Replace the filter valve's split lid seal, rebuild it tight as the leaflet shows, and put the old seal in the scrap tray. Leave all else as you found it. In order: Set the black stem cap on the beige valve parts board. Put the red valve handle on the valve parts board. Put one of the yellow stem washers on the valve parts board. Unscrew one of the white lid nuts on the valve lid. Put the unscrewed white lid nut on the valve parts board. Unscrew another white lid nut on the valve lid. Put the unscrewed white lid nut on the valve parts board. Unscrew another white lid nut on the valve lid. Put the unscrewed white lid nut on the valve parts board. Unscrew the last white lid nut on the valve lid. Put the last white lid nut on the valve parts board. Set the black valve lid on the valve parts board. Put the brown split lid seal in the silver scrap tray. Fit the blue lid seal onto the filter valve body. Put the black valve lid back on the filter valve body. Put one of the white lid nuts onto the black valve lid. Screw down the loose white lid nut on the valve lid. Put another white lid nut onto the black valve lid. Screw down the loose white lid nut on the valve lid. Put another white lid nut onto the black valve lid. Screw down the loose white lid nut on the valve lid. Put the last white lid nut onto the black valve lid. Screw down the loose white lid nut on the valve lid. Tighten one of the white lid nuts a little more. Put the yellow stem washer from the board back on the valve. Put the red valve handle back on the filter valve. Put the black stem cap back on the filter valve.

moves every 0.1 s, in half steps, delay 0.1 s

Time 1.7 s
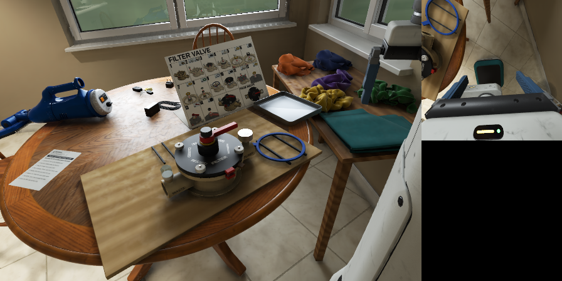C535 R579555344501600499593499463110e529490266

hold
B500500497
B500500491
B500500479
B500500466
R502500499 B500500453
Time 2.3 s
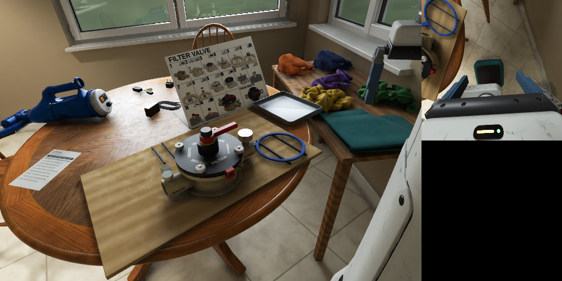C535 R582555341501600499591499459110e529490266

B500500442
R502500499 B500499429
B500499417
R502500499 B500499407
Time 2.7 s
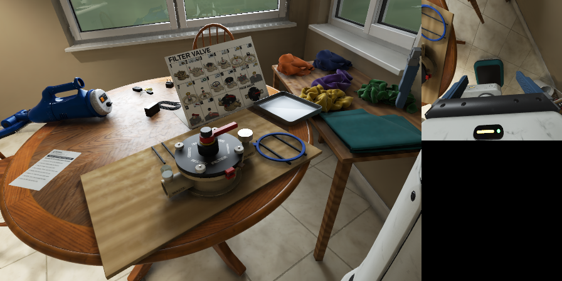C535 R595555332500600499585499447110e531490265

B500499399
B500498392
R500500500500502500500 B500498386
B500497381
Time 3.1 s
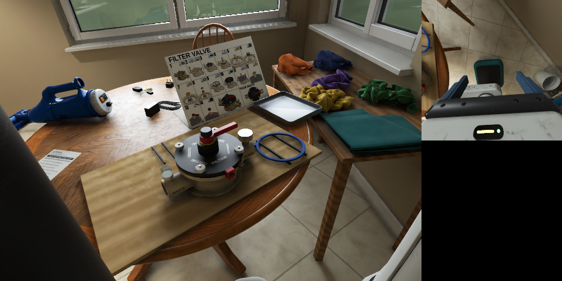C535 R608555317500600499573499431110e534490263

R504502498 B499497379
B499497378
B502494384
B500497394
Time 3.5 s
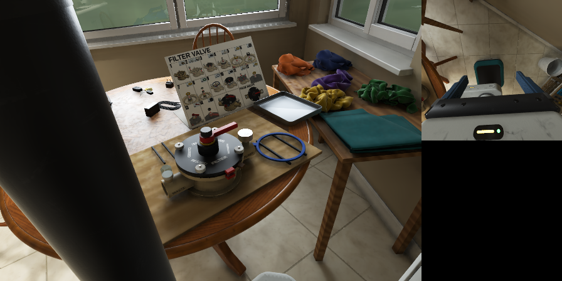C535 R626556288499600499550500413110e538490259

B498498399
B500493410
B496496418
B496495423
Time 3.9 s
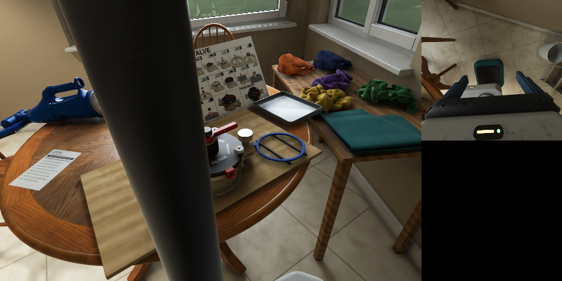C535 R630556270499600499533499405110e539490257

R498498501 B499491435
B498493444
R495496507 B497493455
B498491467
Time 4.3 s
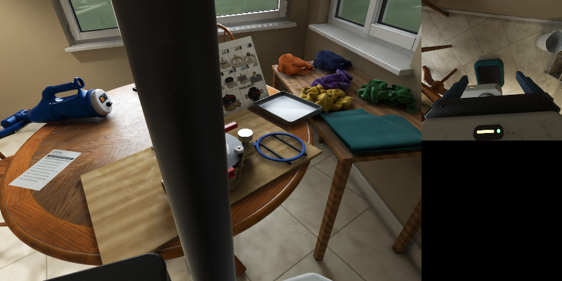C535 R632555257500600499520499402110e540490255

R504502498500498500500
R497500504 B499491489
R499500503 B503491505
B508491522
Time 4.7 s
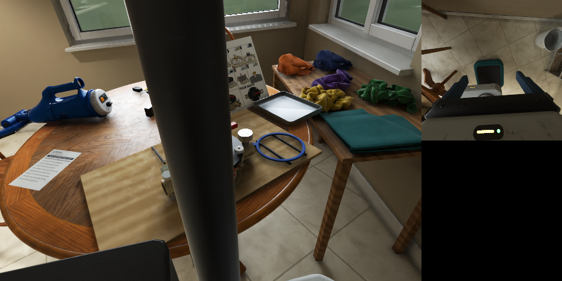C535 R633555255500600499519499402110e540490255

B513492541
B516493563
R499500503 B520494583
B524495598
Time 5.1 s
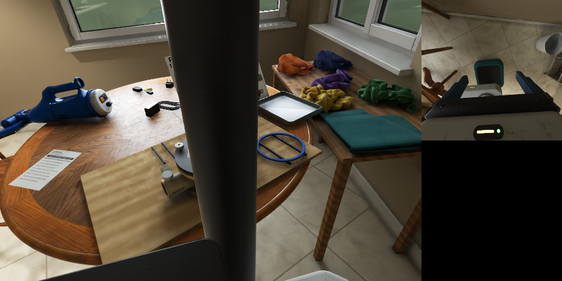C535 R640555266500600499527499404110e547490257

R502500504 B527497613
R502500504 B528498625
R498498501500498500500 B530500632
R499500503 B531503634
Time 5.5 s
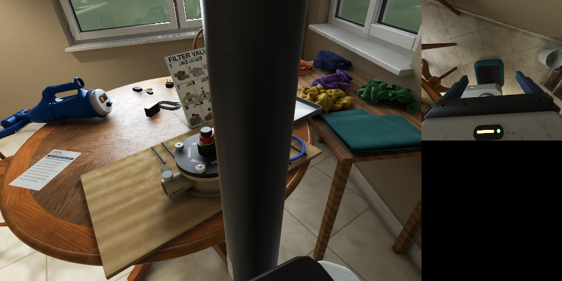C535 R646555289500600499545499411110e557490265

B530503635
B530506631
B530509620
B526507607
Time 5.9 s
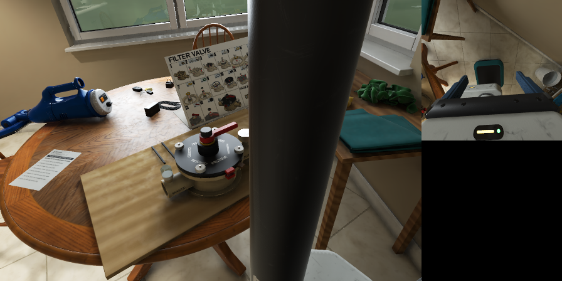C535 R644556328500600499570499429110e566490275

B524509595
B523512571
R501504506 B517509553
B512510538
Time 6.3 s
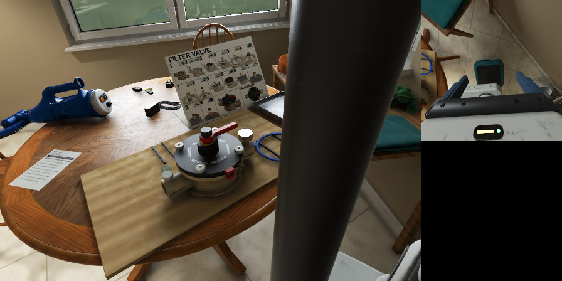C535 R637556348500600499582499443110e571490284

R499498498500502500500 B507513518
B502513508
R502498492
hold
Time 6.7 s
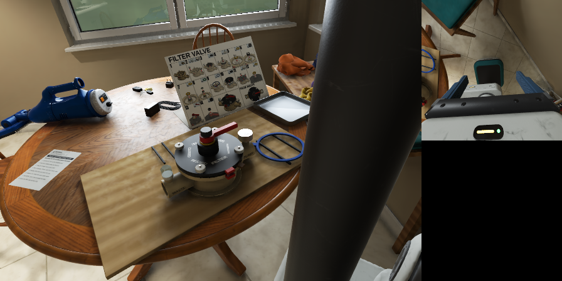C535 R636555352500600499583499445110e572490287

hold
hold
hold
hold
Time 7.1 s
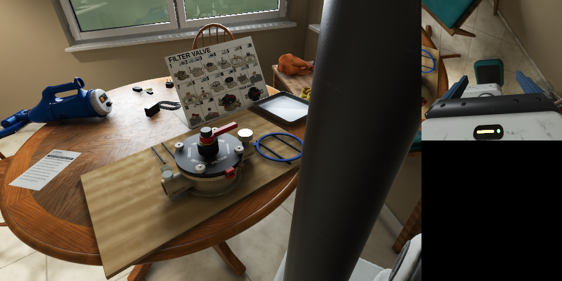C535 R636555352500600499583499445110e572490287

hold
R473502505500502500460 B500500500
R446506513503504501460
R419510518503506501460
R404512520501508502500
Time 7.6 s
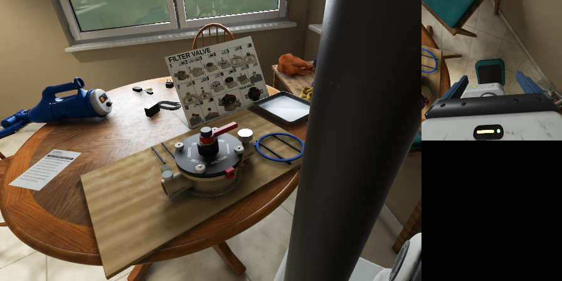C535 R629557354500600500582500443104e568490283

R396512522499508503460
R394512523499508503461
R394512523500508500500
R394514523500508500500
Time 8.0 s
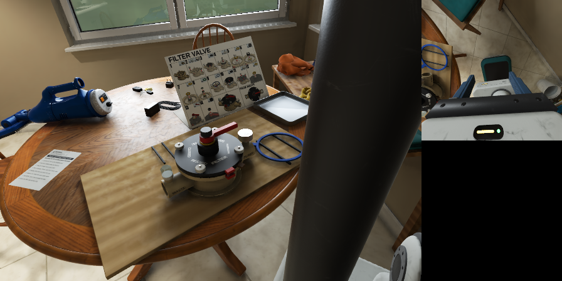C535 R606559359500600500578499438068e565491276

R394514523501508502500
R394514523502508504500
R394514523499508503500
R392514524499508503500
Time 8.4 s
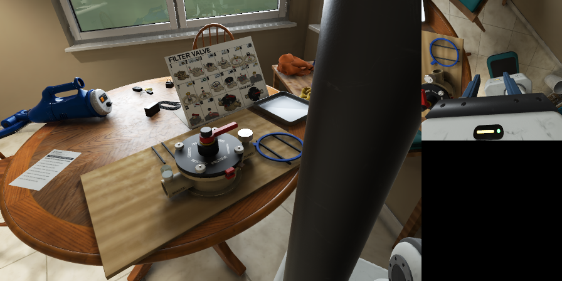C535 R583562363501600500575500433052e568491273

R392514524499508503500
R393514521501508502500
R394516523501510502500
R395516525499510503500
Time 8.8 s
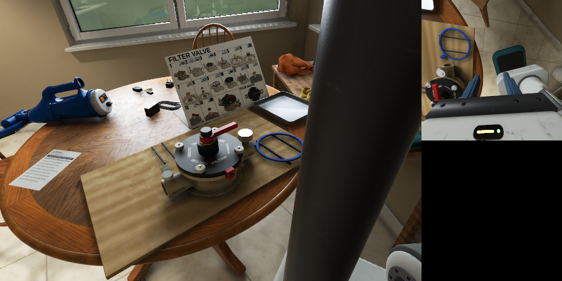C535 R560565368501600500570499429052e570490279

R395516525499508503500
R392516524501508502500
R392516524501508502500
R394516523499508503500
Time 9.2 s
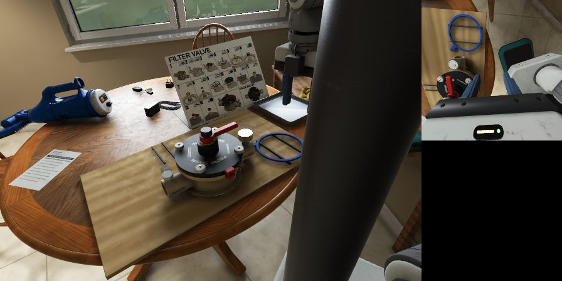C535 R537569373501600500565500424052e567490290

R395518525499508503500
R395518525501508502500
R395520525501508502500
R394520523499508503500
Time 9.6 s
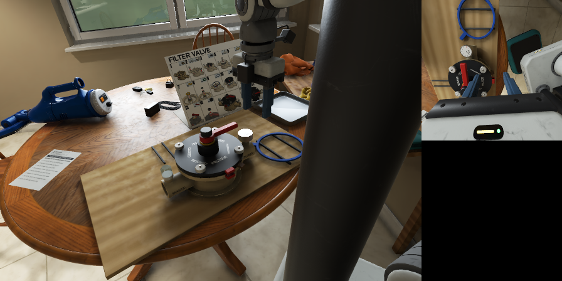C535 R512573378500600500560500420052e559492302

R395522525498508501500
R401524523500508500500
R419526518501508502500
R443522512
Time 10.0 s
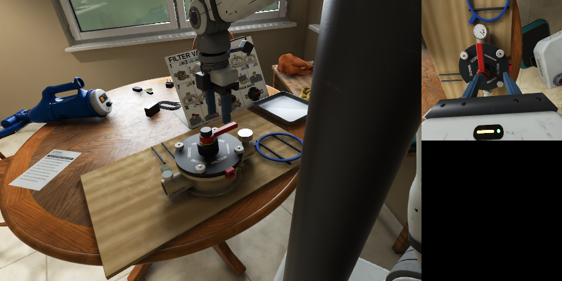C535 R491578383501600500555500417052e547497313

R470514507
hold
hold
hold
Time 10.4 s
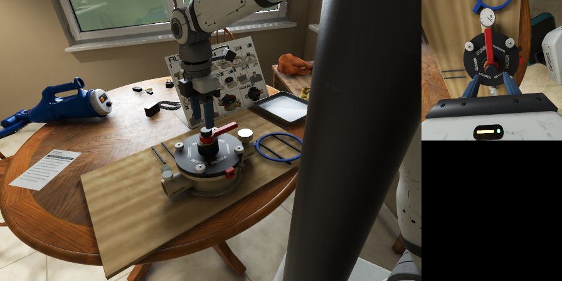C535 R487580383500600500555500416052e545498315

R504506503
R505512504500502500500
R505514504
R504514503
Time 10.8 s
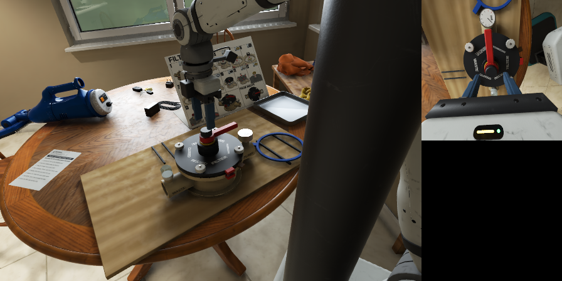C535 R488582384500600500554500416052e544498315

R503514501
R502516499
R500516500
R500516500
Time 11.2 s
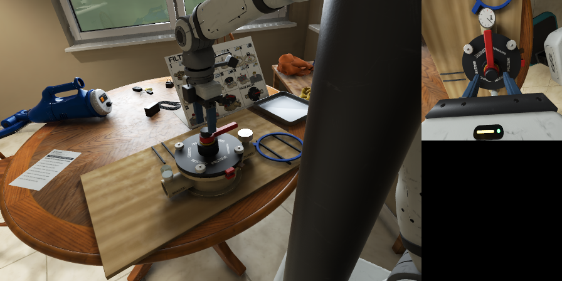C535 R488585384500600500554500416052e544499316

R500518500
R500518500
R500512500
hold
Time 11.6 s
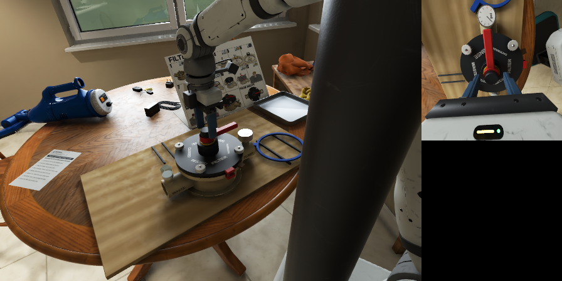C535 R488589384500600500554500416052e543499317

hold
R500500500500500500468
hold
hold
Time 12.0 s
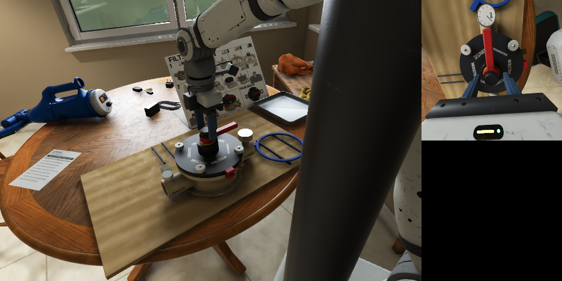C535 R488589384500600500554500416041e543499317

hold
hold
hold
hold
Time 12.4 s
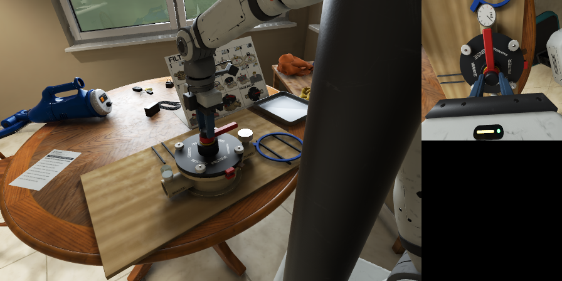C535 R488589384500600500554500416031e543499317

hold
R502492499
R502482499
R499462498
R494452494
R473470467
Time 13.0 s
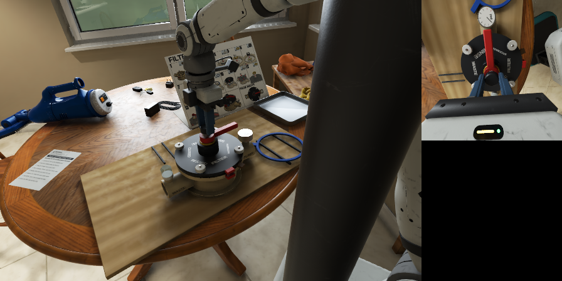C535 R488582384500600500554500416031e544498315

R451494438
R440518423
R441532425
R442544427
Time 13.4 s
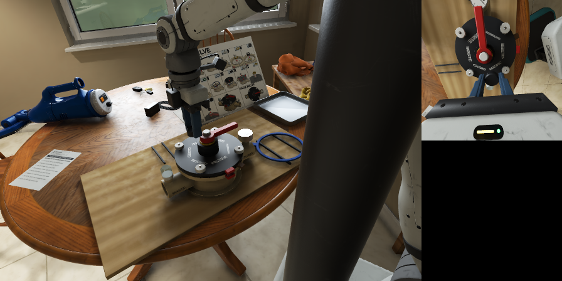C535 R478584371500600501554500416031e542498310

R445550427
R447554431
R449560434
R453566437
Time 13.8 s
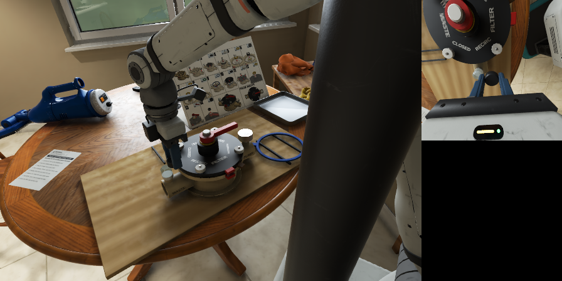C535 R464597354500600500554500416031e535499308

R457572441
R462578450
R469584460
R479584473
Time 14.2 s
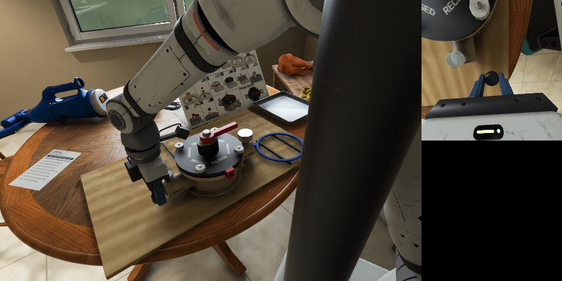C535 R457612344500600500554500416031e525504308

R489578483
R496558493
R499538498500500500500
R500516500
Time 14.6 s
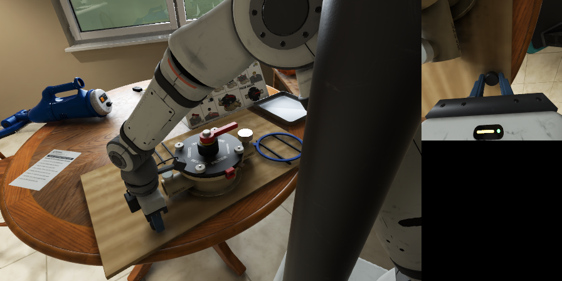C535 R454627340500600500554500416031e518508310

hold
R500502500
hold
R500502500500500500514
R500502500500500500512
hold
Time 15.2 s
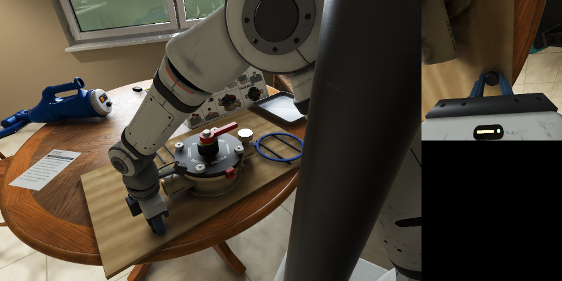C535 R454628340500600500554500416031e518509310

hold
hold
hold
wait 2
R500474500
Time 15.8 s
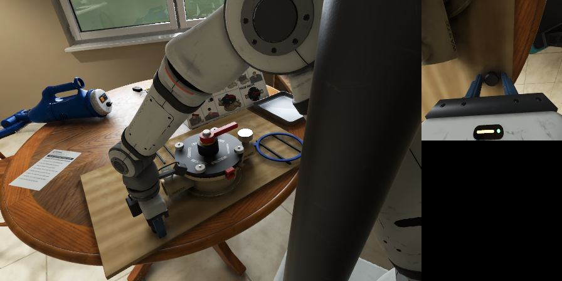C535 R454628340500600500554500416043e517509310

R501446502500500500517
R506422506
R509408513
R520406528
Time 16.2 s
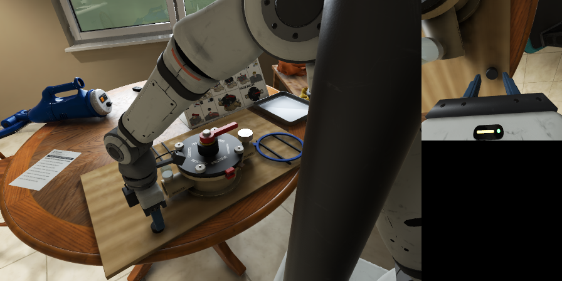C535 R455615341500600500554500416058e525503307

R532412542
R544424556
R549432562
R553444569
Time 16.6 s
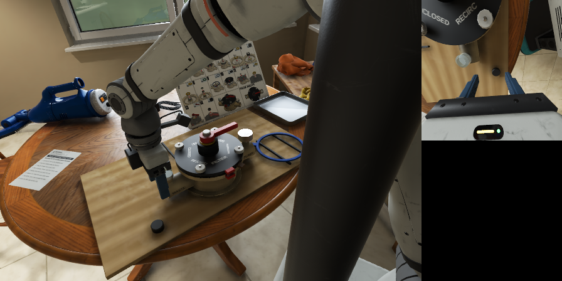C535 R464595353500600500554500416060e535499307

R556452574
R560460577
R562468578
R563478580
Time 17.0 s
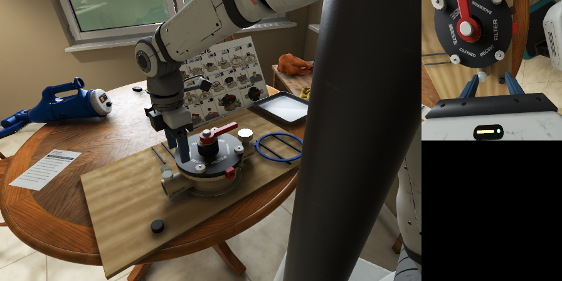C535 R475587367500600500554500416060e542498310

R560486579
R547498563
R533510544
R519510522
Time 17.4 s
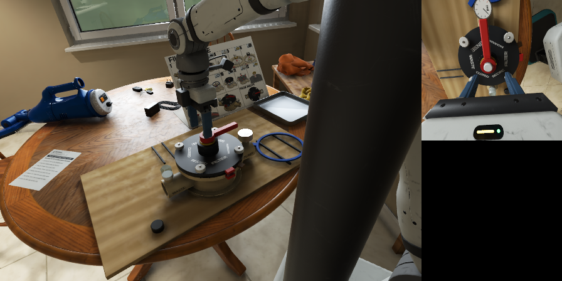C535 R487585383500600500554500416060e544499316

hold
hold
hold
R497510499
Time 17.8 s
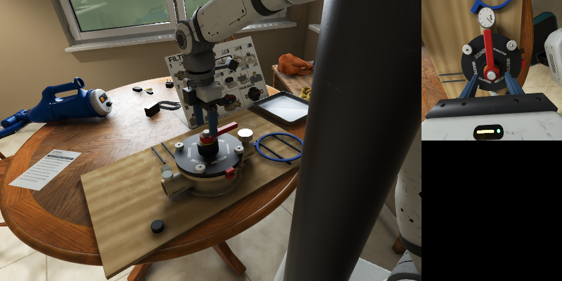C535 R488586384500600500554500416060e544499316

R497518499
R499524498
R500524500
R500522500
